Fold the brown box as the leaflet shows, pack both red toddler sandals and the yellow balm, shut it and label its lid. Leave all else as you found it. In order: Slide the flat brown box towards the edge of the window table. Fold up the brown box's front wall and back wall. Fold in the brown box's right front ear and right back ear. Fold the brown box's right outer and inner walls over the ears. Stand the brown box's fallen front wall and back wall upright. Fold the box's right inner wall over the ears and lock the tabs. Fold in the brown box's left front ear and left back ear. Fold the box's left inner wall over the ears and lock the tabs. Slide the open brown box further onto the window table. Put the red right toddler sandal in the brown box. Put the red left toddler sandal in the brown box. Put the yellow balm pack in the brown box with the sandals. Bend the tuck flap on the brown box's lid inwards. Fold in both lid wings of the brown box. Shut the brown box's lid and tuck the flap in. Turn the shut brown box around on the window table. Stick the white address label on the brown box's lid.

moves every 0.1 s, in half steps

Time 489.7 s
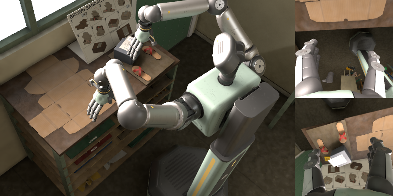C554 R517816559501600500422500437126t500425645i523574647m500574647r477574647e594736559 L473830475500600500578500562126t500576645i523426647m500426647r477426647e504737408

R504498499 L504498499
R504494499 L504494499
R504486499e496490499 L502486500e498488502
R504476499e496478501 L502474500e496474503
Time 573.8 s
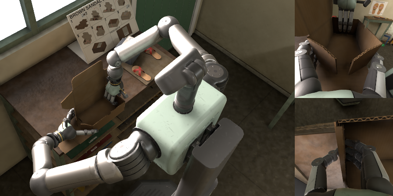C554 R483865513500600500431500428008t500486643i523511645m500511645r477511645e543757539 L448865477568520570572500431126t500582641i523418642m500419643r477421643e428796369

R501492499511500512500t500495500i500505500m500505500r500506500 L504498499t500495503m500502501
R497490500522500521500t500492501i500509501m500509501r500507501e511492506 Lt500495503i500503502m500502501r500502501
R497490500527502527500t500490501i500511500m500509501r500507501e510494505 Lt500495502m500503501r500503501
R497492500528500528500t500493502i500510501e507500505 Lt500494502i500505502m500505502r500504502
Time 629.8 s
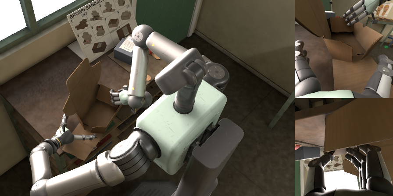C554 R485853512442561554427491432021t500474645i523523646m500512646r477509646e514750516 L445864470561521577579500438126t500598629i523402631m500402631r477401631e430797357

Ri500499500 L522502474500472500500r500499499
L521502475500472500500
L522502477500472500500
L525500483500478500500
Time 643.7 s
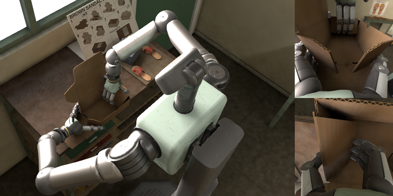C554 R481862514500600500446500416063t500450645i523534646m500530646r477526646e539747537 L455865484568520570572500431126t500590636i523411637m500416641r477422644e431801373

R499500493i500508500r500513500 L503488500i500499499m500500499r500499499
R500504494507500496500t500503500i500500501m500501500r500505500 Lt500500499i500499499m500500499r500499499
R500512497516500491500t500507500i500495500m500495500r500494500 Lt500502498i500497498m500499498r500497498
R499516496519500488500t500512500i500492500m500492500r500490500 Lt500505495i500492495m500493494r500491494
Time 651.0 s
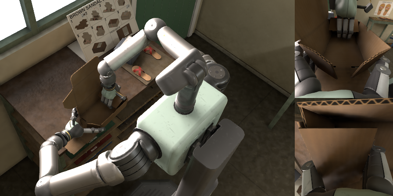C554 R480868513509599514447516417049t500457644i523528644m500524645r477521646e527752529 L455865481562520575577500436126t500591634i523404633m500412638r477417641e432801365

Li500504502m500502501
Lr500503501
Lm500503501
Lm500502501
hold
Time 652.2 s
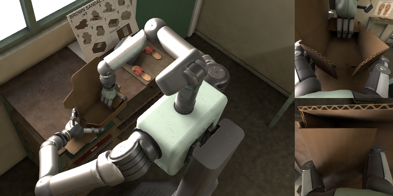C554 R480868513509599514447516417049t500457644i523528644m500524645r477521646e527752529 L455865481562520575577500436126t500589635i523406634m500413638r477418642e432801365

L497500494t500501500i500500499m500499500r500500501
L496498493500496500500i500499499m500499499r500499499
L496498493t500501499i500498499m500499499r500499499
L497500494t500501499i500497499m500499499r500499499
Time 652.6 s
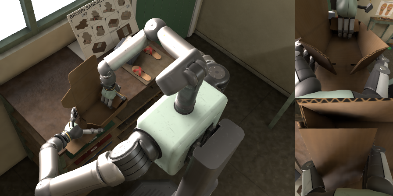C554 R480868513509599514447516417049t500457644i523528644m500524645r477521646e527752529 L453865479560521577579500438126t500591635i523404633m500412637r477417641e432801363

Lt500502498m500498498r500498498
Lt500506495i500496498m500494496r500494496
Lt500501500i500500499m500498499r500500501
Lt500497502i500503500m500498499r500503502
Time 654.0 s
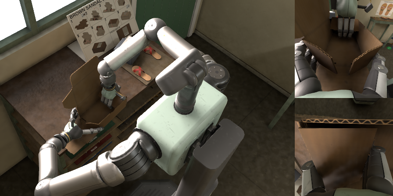C554 R480868513509599514447516417049t500457644i523528644m500524645r477521646e527752529 L453865479560521577579500438126t500583640i523411637m500416639r477421643e432801363

Lt500494503i500506503r500514505
Lr500513505
Lt500496502r500511504
Lt500494503i500504502m500503502r500513505
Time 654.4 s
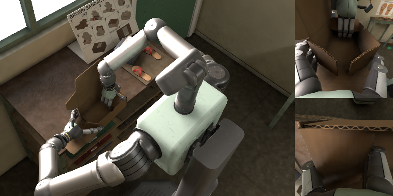C554 R480868513509599514447516417049t500457644i523528644m500524645r477521646e527752529 L453865479560521577579501438126t500580641i523417640m500421642r477424645e432801362

Li500503502m500503502
R504500502500500500500t500503500i500502502m500503501 Li500503502m500503502r500514506
R507502505499504501500t500507500i500500502m500501501r500499500 Lt500491505i500505504m500506504r500517506
R512504508499506501500t500512499i500495500m500496499r500496499 Lt500490505i500505503m500505503
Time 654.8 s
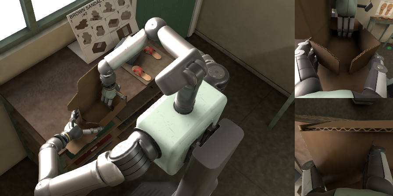C554 R480868513508599513446515417051t500458644i523531646m500526646r477522646e528751529 L453865479561521577578500438126t500580641i523419641m500423644r477425646e432801362

R515498508499508501500t500514499i500494500m500494499r500493498 Lt500488505i500505503m500506503r500517504
R514490509497510503500t500511499i500493499r500492498 Lt500486506i500505502m500506502r500517503
R511484506496510504500 Lt500484507i500506503m500507503r500517502
R511484506494510503500m500498500 Li500506503m500507503r500517503
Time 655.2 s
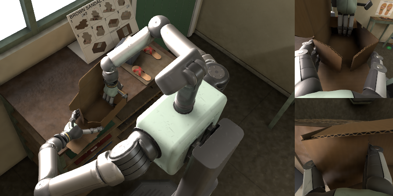C554 R483867515508599510440513421041t500463644i523525645m500522645r477521645e532750532 L453865479561521577578501438126t500581642i523425645m500428646r477429646e432801362

R507484505493506504500i500499500 Lt500482507i500506503m500506503r500515502
R504486502493504507500t500511499i500501501m500501501r500495500 Lt500481507m500504502r500509501
R504488502491502508500t500510499m500499500r500495500 Lt500483504i500505502m500505501r500506500
R503488503491502508500 Lt500486502i500504502r500505500
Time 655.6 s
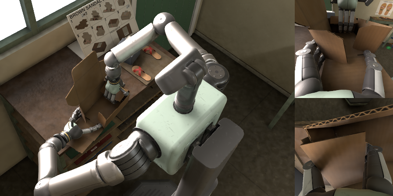C554 R484864516505600506438508422042t500462644i523523645m500521646r477522646e538749536 L453865479561521576578500438113t500565649i523431648m500434649r477443648e432801363

R504488504493504507500 Li500504502m500504500
R504488504493504507500 Lt500494499i500505502m500503500r500504500
R501490504 Lt500495499i500506502m500504500r500505500
Lt500495499i500507501m500505500r500506500
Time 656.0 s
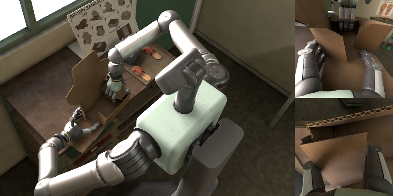C554 R485862517501600501438501421042t500461645i523524646m500521645r477523646e542748539 L453864479561521577578500438095t500552650i523433649m500439649r477447648e432801362

Lt500495498i500508500m500506499r500506499
Lt500496498i500508500m500506499r500506499
Lt500496498i500508500m500506499r500506499
Lt500495498i500509500m500506499r500507499
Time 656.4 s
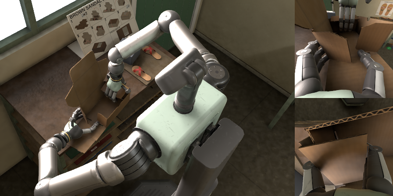C554 R485862517501600501438501421042t500461645i523524646m500521645r477523646e542748539 L453865479560521577579500438084t500546648i523438649m500445648r477453647e432801362

Lt500494499i500510500m500506500r500507500
Lt500494498i500510499m500507499r500508499
Lt500494498i500510499m500507499r500508499
Lt500494498i500510499m500507499r500509499
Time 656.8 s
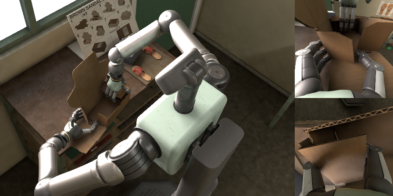C554 R485862517501600501439501421042t500461644i523524646m500521645r477524646e543748539 L453865479560521577579500438071t500540646i523446647m500451647r477458646e432801362

Lt500493499i500510500m500508500r500509500
Lt500489497i500515499m500513499r500515499
Lt500488497i500516499m500514499r500515499
Lt500489497i500516499m500514498r500515498
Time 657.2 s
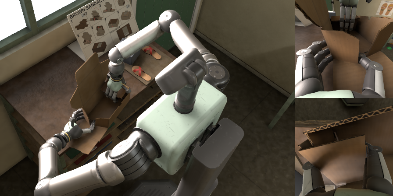C554 R485862517501600501439501421042t500461644i523524646m500521645r477524646e543748539 L453865479560521577579500438052t500530643i523456647m500461647r477468646e432801362

Lt500490498i500514499m500513499r500514499
Rm500500499 Lt500491499i500513499m500512499r500513499
Lt500492499i500512499m500512499r500512499
Lt500493499i500512499m500512499r500510499
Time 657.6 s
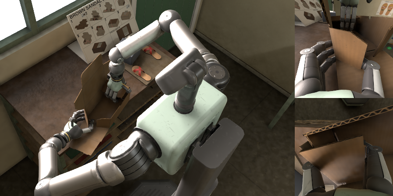C554 R485862517500600501440501420043t500460644i523524646m500521645r477525646e543748539 L453865479560521577579500439033t500519641i523465646m500469646r477481645e432801362

Lt500494499i500512499m500512499r500508499
Lt500494499i500512498m500512498r500507499
Rm500501501r500490498 Lt500495499i500512498m500512498r500506499
Lt500495499i500512498m500512498r500505499
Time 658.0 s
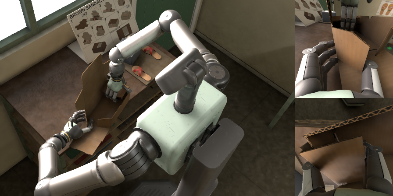C554 R486861517500600501440501420043t500460644i523524646m500521645r477526646e543748539 L452865479560521577579500439022t500513640i523470646m500473646r477490644e432801362

Li500512499m500512498
Lt500497500i500512498m500512498
Lt500497500i500512498m500512498r500502500
Lt500497500r500503501
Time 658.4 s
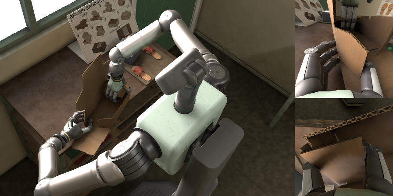C554 R486861517500600501441501420045t500460644i523524646m500522646r477525645e543748539 L452865479560521577579500439014t500510640i523474646m500478646r477493644e432801362

Li500511498r500503500
Lt500497500i500511498m500511498r500504500
Lt500497499i500512497m500512497
Lt500498500i500509499m500508498
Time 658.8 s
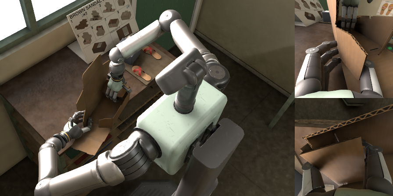C554 R486861517500600501441501419045t500459644i523524646m500522646r477526645e543748539 L452865479560521577579500439009t500507640i523477646m500480647r477497644e432801362

R493506501 Lt500501500i500502499m500502499r500499500
R493514501 L513500496i500498500m500498500r500498500
R494518503 Lt500503500r500497500
R494520505t500510500i500501500m500499500 L513500496t500501500i500503499m500504499r500499500
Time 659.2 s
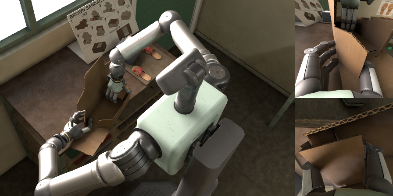C554 R486863516500600501441500419044t500460644i523524646m500522646r477525645e543749539 L453864479560521577579500439017t500507640i523471647m500473648r477496644e432801362

R493520507500512497500t500509500i500502500r500493500 L513500496i500505499m500506499r500499500
R491522508503512494500t500507500i500503500m500501500 Lt500502500i500504499m500506498r500498500
R491522505502512493500t500506500r500494500 L511502498t500505500i500501499m500504498r500493500
R491524505502514493500t500505500i500503500m500502500r500493500 L513502496t500515503i500497499m500501498r500486501
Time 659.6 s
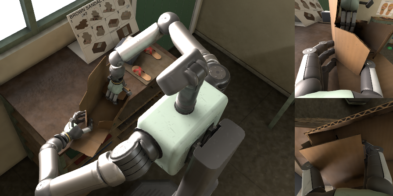C554 R486865516500600504442503419046t500459644i523526646m500522646r477527646e541750538 L453864479560521577579500439021t500509640i523469647m500469648r477494644e432801362

Rt500506501 Lt500520504i500494499m500499498r500477502
Lt500522504i500491499m500496498r500469501
R494520505 Lt500520503i500489499m500495498r500472500
R497518506496512496500 Lt500517501i500487499m500493498r500469497
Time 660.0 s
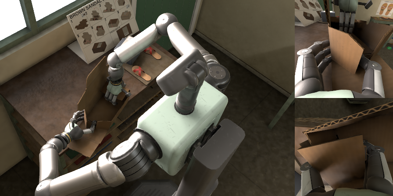C554 R485866516501600506441506419051t500456644i523528646m500524646r477529646e539751537 L454865478560521577579500439055t500530644i523456646m500457646r477464646e432801362

Lt500516501i500486499m500493499r500473496
Lt500516500i500484499m500491500r500478496
Lt500518500i500487500m500491501r500493501
Lt500518499i500492501m500490501r500503503
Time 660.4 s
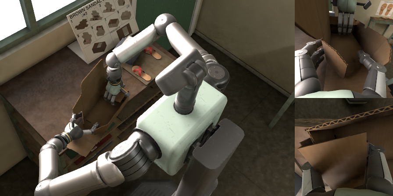C554 R484866516502600505440505420048t500459644i523528646m500525646r477529646e538751536 L454865478560521577579500438087t500548645i523438645m500443645r477437643e432801362

R507516507 Lt500518499i500495501m500490500r500504504
R507518507 Lt500519498i500497502m500489500r500500503
Lt500519497i500493501m500490500r500496502
R507518507 Lt500516497i500494501m500498501r500495501
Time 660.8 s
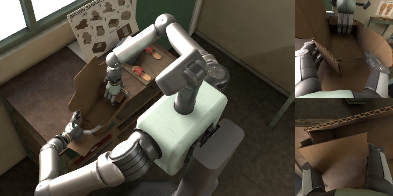C554 R484866516502600504439505421048t500459644i523528646m500525646r477530646e538751536 L454865478560521577579500438121t500568644i523429646m500429645r477436646e432801362

Lt500509498m500504502
Lt500504499i500500501m500506501
Lt500494502i500499500
Lt500488504i500505502m500503501r500502501
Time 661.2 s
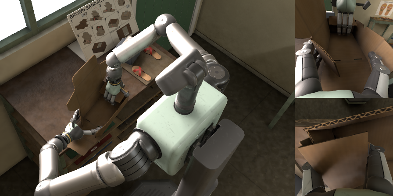C554 R484867516502600504439505421049t500460644i523529646m500526646r477530646e538752536 L454865478560521577579500438126t500575642i523423646m500430646r477433647e432801362

Lt500482504i500508502m500506502r500506501
R508518506 Lt500479504i500512504m500509503r500509502
Lt500481503i500510503m500510503r500509502
R508518506
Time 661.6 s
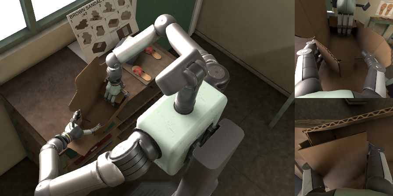C554 R484868517503600504439505421048t500460644i523529646m500525646r477530646e538752536 L454865478560521577579500438102t500555647i523432648m500435648r477438648e432801362

R506512503 Lt500493501
R507514502t500506500i500499500m500498500r500489499
R506516503 Lt500500499m500504500r500504500
R506516503t500508500i500498500m500497500r500488499 Lt500501499i500502500
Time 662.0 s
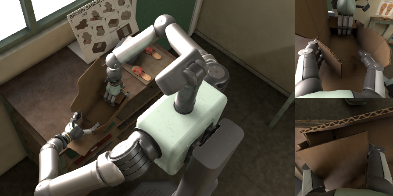C554 R484868517503600504439505421047t500461644i523528646m500526646r477530646e538753536 L454865478560521577579500438093t500548648i523434649m500437648r477439648e432801362

R506516503 Lt500505499i500500499m500502500r500503500
R507516505t500509499i500497500m500495500r500492500 Lt500506499m500501500r500502500
R508516503t500506499i500499501m500498501r500496501 Lt500507498m500500499r500501499
R508518503t500503500i500501502m500500502r500498502 Lt500506498i500499498r500500499
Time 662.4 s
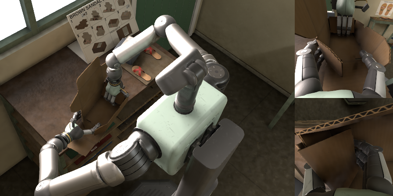C554 R484869517503600503438504422036t500465644i523522644m500519644r477521644e538753536 L454865478560521577579500438098t500553647i523434648m500437648r477440648e432801362

Rt500502500i500503502r500496501 Lt500505499i500499499
R508518503t500501500i500505502m500504502r500498502 Lt500504499i500499499m500501500
R508520503t500501500 Lt500504500i500499500m500501500
Rt500499500 Li500499500m500501500r500501500
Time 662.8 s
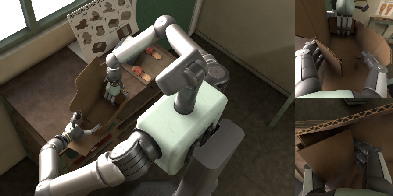C554 R484869516502600503438504422037t500464645i523522644m500518645r477520645e538753536 L454865478560521577579500438104t500558646i523432647m500436647r477439647e432801362

Ri500505502m500505502r500499502 Lr500500501
Ri500505502 Lt500502499m500501500r500500501
Rr500500502
Ri500505502 L500500500500504500500m500501501r500501500
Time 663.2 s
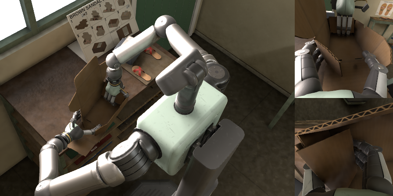C554 R484869516502600503438504422039t500462645i523522644m500519645r477519645e538753536 L454865478560521577579500438107t500560645i523431647m500435646r477438647e432801362

Rt500499500 L493500495500514500500t500504500m500499501r500498500
L488498492500522500500t500508500m500497500r500495499
L485496492500526500500t500509500m500497500r500493499
L482498492499528501500t500507500
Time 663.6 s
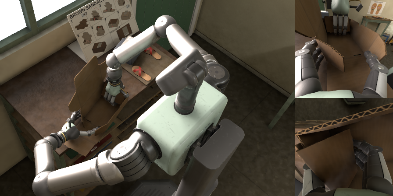C554 R484869516502600503438504422040t500462645i523523644m500519645r477519645e538754536 L452865476571520567569500427116t500567645i523431647m500433647r477434647e429798370

Ri500505502 L483498494499528501500r500497500
L486498494500526500500
L487498495500526500500
L487498495499522501500t500502500i500499500m500499500r500499500
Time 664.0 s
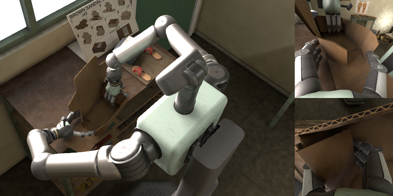C554 R484869516502600503438504422040t500461645i523523644m500519645r477519645e538753536 L448865474583520552553500415121t500570645i523431647m500431646r477431647e426792386

L496498496499512501500t500505500i500495500m500495500r500495500
L504500496t500507499i500493499m500493499r500493499
L509500495
L509500495t500501500i500501500m500500501r500500501
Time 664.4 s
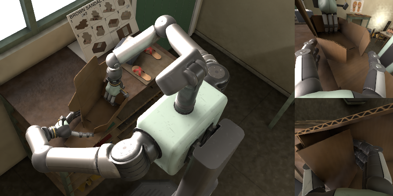C554 R484869516502600503438504422040t500461645i523523644m500519645r477519645e538753536 L448864473586521547548500413126t500577644i523425646m500425646r477425646e426790390

L510500496500498500500t500502499i500498499m500498499r500498499
L511500498500496500500t500505497i500495497m500495497r500495497
L513500496500496500500t500509495i500491495m500491495r500492495
L513502496500494500500t500501500i500500499m500499500r500499500
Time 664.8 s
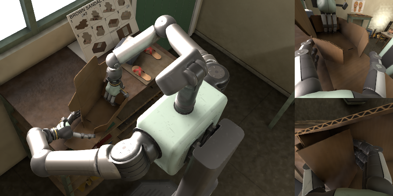C554 R484869516502600503438503422040t500461645i523523644m500519645r477519645e538753536 L450865471584521549550500414126t500580642i523419643m500421644r477421644e426791386

L517502501500490500500t500502499i500499499m500499499r500499499
L520500504500486500500t500503498i500498499m500497498r500497498
L522500504500484500500t500508495i500494496m500492495r500492495
L522500504500484500500t500511492i500491493m500489492r500489492
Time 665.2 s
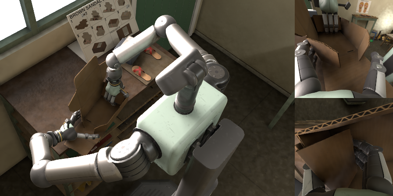C554 R484869516502600503438503422040t500461645i523523644m500519645r477519645e538753536 L454865472579521557559500419126t500584640i523414640m500417641r477417642e427795376

L522500504500484500500t500512491i500488490m500488492r500488492
L520500507500482500500i500489491m500492494
L517500509501478501500i500496496
L515498513501476501500i500499499
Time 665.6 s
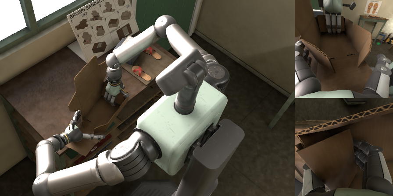C554 R484869516502600503438503422040t500461645i523523644m500519645r477519645e538754536 L458865473570521568569500428126t500594633i523407634m500406634r477406634e430799365

L513500515500476500500
L515500516500476500500i500498499
L515500516500474500500
L512498513500478500500
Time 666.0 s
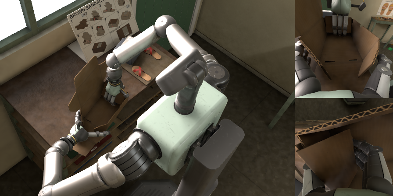C554 R484869516502600503438503422040t500461645i523523644m500519645r477519645e538754536 L460865477557521580582500442126t500595632i523407634m500406634r477406634e435804356

L508498506500488500500
hold
hold
hold
hold
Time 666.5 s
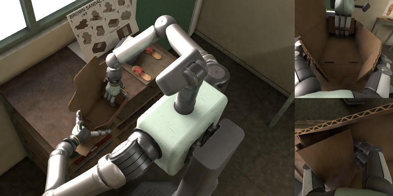C554 R484869516502600503438503422040t500461645i523523644m500519645r477519645e538754536 L461865478552521583585500447126t500595632i523406634m500406634r477406634e437805354

L503500503
L501502504
hold
hold
L503498503500496500500t500498501i500501501m500501501r500499499
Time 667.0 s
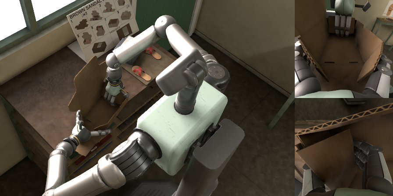C554 R484869516502600503438503422040t500461645i523523644m500519645r477519645e538754536 L461865478552521583584500447126t500595632i523406634m500406634r477406634e437805355

L501496504500492500500t500497502i500503502m500503502r500503501e500500494
L500496506500492500500i500501501m500501501r500500499
L498496507500492500500t500494504i500503502m500503502r500501501
L501500504t500490506i500505503m500505503r500503502
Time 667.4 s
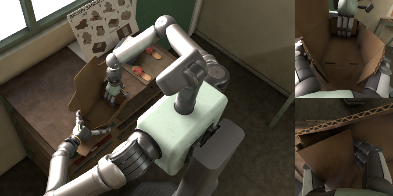C554 R484869516502600503438503422040t500461645i523523644m500519645r477519645e538754536 L460865479548521585587500451126t500592634i523408635m500408635r477407634e437805353

Lt500501500i500500499m500500499r500502502
Lt500503499i500500499m500500499r500502501
Lt500503498i500499500m500501501r500502502
Lt500497502i500499500m500504503r500506504
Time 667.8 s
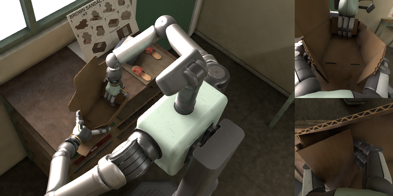C554 R484869516502600503438503422040t500461645i523523644m500519645r477519645e538754536 L460865479547521586588500452126t500591635i523409635m500409635r477409636e438806353

Lt500494504r500506504
Lt500496503m500504503r500507504
Lt500496503m500504503r500505504
Lt500496503r500504503
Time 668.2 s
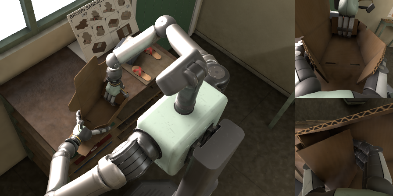C554 R484869516502600503438503422040t500461645i523523644m500519645r477519645e538754536 L460865479547521586588500452126t500587638i523408635m500414639r477416640e438806353

Lt500501500m500504503r500504503
Lt500501499m500499500r500506504
Lt500498501i500501501m500501500r500501501
Lt500491505i500504502m500503501r500503501
Lt500485508i500507504m500507503r500506502
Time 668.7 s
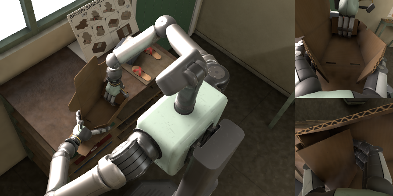C554 R484869516502600503438503422040t500461645i523523644m500519645r477519645e538754536 L460865479547521586588500452126t500587638i523409636m500415640r477418643e438806353

Lt500481508i500509504m500509504r500509503
Lt500484507i500507504r500509504
Li500507504m500509505r500510504
Lt500491504i500503502m500506503r500510504
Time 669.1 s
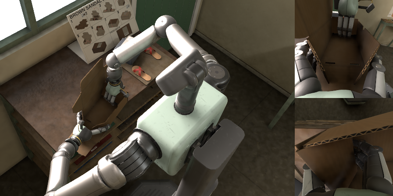C554 R484869516502600503438503422040t500461645i523523644m500519645r477519645e539754537 L461865479547521586588500452126t500577643i523417640m500421642r477421644e438806353

Li500502501r500511504
Lt500491504i500502501m500505502r500512505
Lt500490504
Li500502501r500512505
Lt500489504i500502501m500505502
hold
Ri500503501m500503501r500500501 Li500502501m500506503r500513505
Ri500501501m500501501
R508522503500500497500i500501500m500501500r500500501
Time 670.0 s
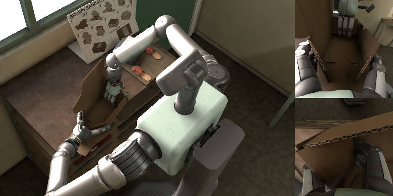C554 R484869516502600503438503422039t500461645i523522644m500518644r477519644e539754536 L460865479547521586588500452126t500578643i523421642m500422644r477422644e438805353

R508522503500498497500t500499500r500501500
R508520503501498499500i500502501m500502501r500501501
R507520502501496499500 Li500502502m500504502
R506518503500496497500t500497500i500506502m500506502r500504502
